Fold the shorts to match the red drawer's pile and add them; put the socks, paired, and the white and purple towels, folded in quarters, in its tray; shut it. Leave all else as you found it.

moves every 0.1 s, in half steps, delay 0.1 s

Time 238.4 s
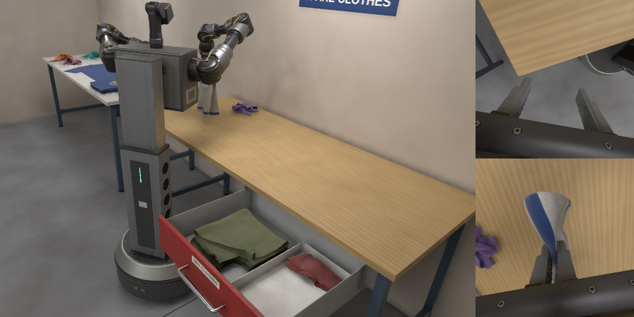C526 R457637782500600499416500445009e505550747 L364665793500600500508500400066e309573805

B479501436
R501498497 B477501429
R499498498500502500500 B475502424
B475502423
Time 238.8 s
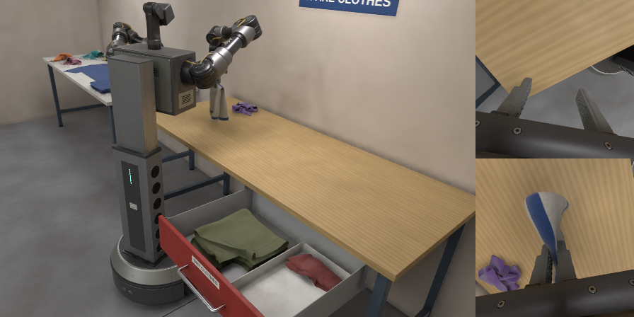C526 R471637762500600500408500460009e511550724 L381665790500600500490500400066e326573810

B475502425
L500500500 B476502429
B478501434
B481501443
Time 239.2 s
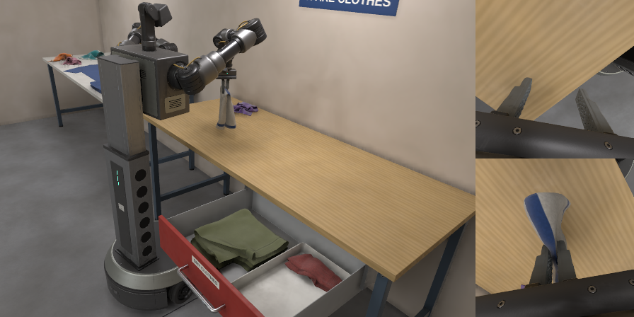C526 R483637734499600500402499482009e514550687 L401665781500600500468500405066e353573813

B484501451
B488501463
R500500503 L499500501 B493500477
B497500491
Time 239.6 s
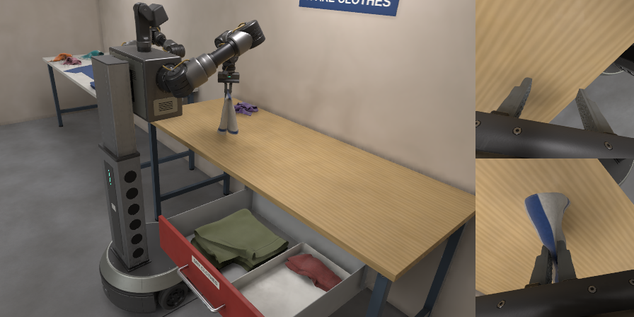C526 R487637716500600500400500495009e511550664 L412665774500600500456500410066e370573812

R498500506 L497502503 B500500495
L497502503 B500500491
B500500483
B500500476
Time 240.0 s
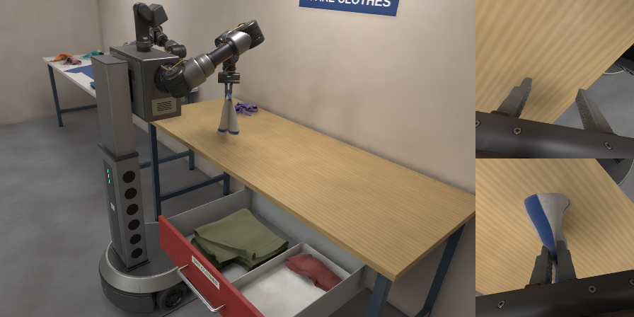C526 R488637715500600499400500497009e510550660 L414665773500600500454500411066e373573812

L504498495 B500500470
R502500497 B500500464
B500500457
B500500452
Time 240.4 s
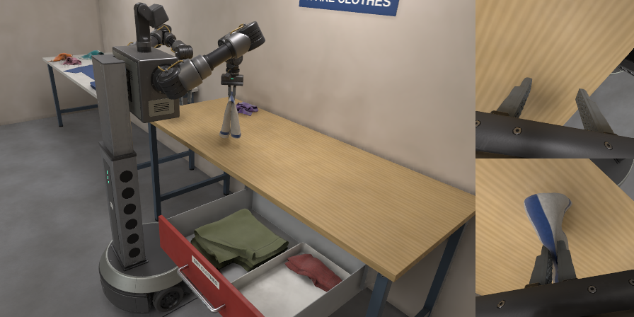C526 R493637704500600500400500507009e510550649 L425665769500600500446500416066e386573812

R501500498 B500500446
B500500441
B500500436
B500500432
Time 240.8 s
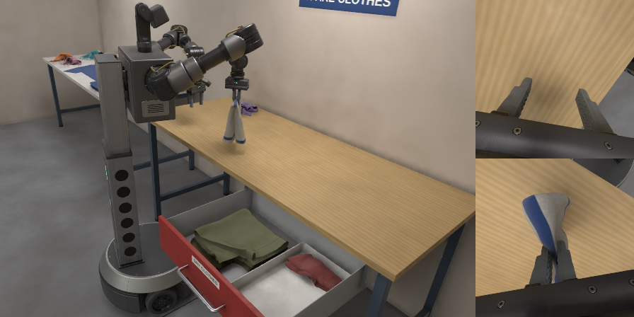C526 R499637682499600500403499526009e505550623 L445665759500600500431500428066e417573808

L500500500 B500500426
R499498497 B500500424
L501498498 B500500421
B500500419
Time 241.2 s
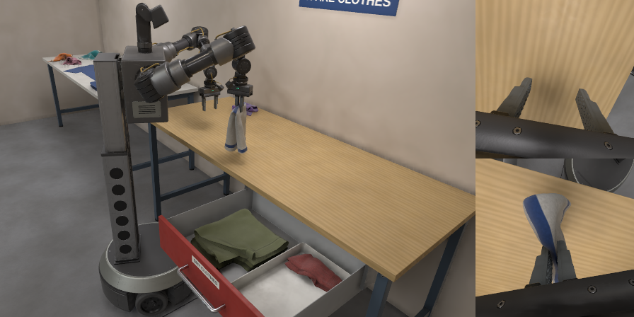C526 R501637659499600500410500544009e497550603 L463665745500600500418500442066e442573800

B500500416
R500500498 B500500416
B500500413
B500500412
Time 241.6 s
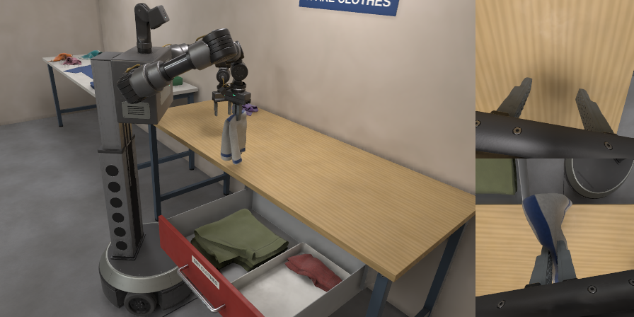C526 R498637630499600500424500565009e480550577 L482665723500600500407500464066e474573782

B500500414
B500500413
B500500415
B500500417
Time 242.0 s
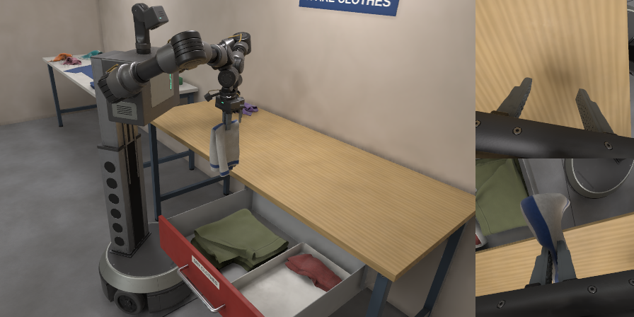C526 R486637601500600500443499582009e456550555 L495665695500600500401500489066e503573754

B500500420
B500500422
B500500426
B500500430
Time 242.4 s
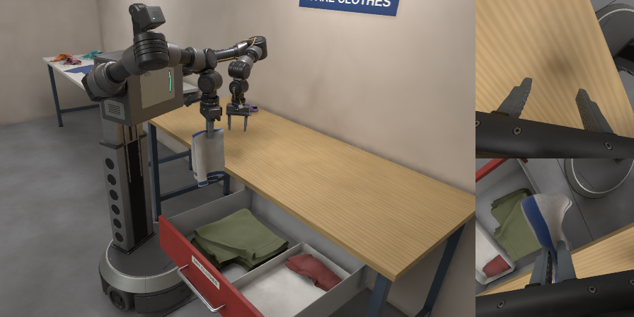C526 R470637579500600500463499593009e429550540 L500665668500600500401500513066e522573723

B500500434
B500500441
B500500445
B500500450
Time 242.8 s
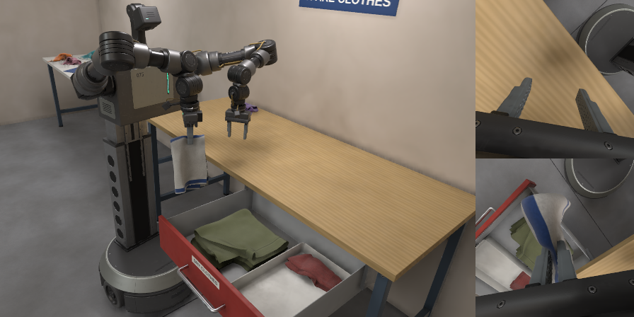C526 R453637563500600501482499598009e405550533 L500665646500600500405500531066e531573694

R501498501 L500500503 B500500455
R501498501 B500500462
B500500469
B500500475
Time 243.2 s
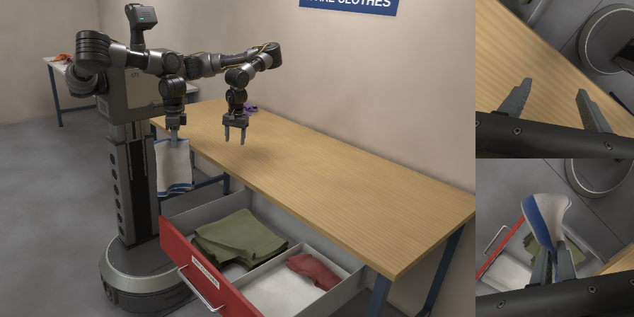C526 R441637555500600501494499600009e388550532 L497665631500600500410500543066e535573674

B500500482
R503500503 L500500503 B500500489
hold
B505500500
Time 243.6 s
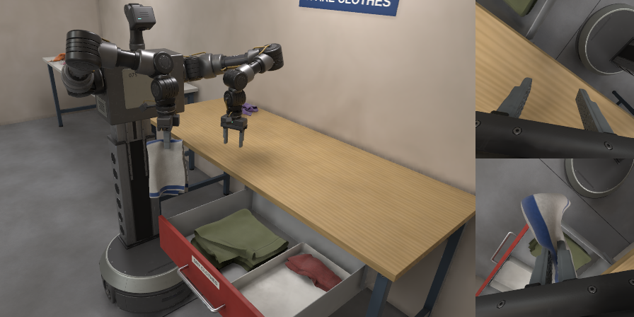C526 R436637553500600500499499600009e381550532 L496665626500600500412500547066e535573665

B513500502
B523501504
B532501505
B541501505
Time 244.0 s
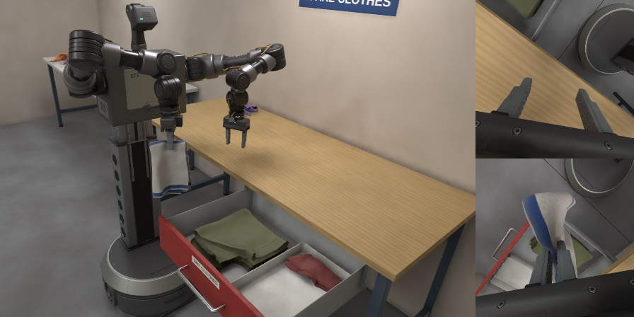C526 R442637547500600500498500600009e388550525 L501664621500600500411500546066e541573660

B549500505
B555501507
B562501509
B566501509
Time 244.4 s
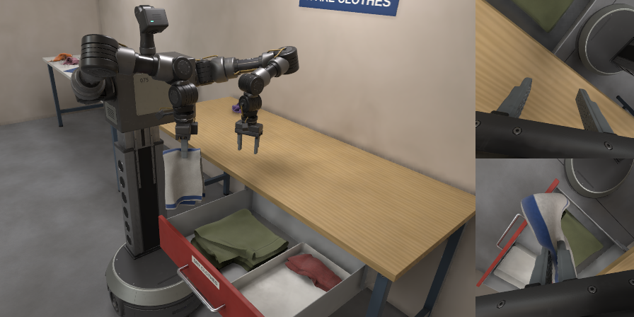C526 R456637533500600500496500600009e399550512 L514664608500600500410500544066e551573650

B569501508
B570501510
B570501509
B570501509
